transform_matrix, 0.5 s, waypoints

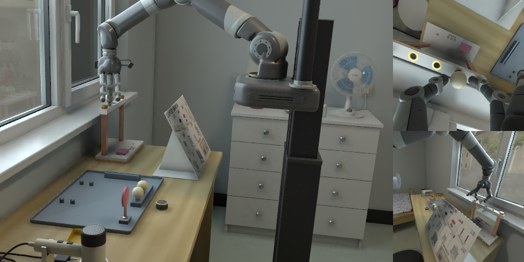R 724 -219 277, 0 0 -100, -35 94 0, 45, tips 0 -35 176, 30 125 157, 0 33 179, -30 120 161. Base. Camera 86 1724 653, 12 -96 -25, -99 -14 5
matrix: -0.937 -0.350 0.002 0.724 -0.350 0.937 0.003 -0.219 -0.002 0.002 -1.000 0.277; gripper: 0.045; thumb: 0.000 -0.035 0.176; index: 0.030 0.125 0.157; middle: 0.000 0.033 0.179; ring: -0.030 0.120 0.161
base: 0.000 0.000 0.000

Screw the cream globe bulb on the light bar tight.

matrix: -0.851 -0.525 0.001 0.724 -0.525 0.851 0.003 -0.219 -0.002 0.001 -1.000 0.277; gripper: 0.044; thumb: 0.000 -0.033 0.176; index: 0.030 0.124 0.157; middle: 0.000 0.031 0.178; ring: -0.030 0.126 0.156
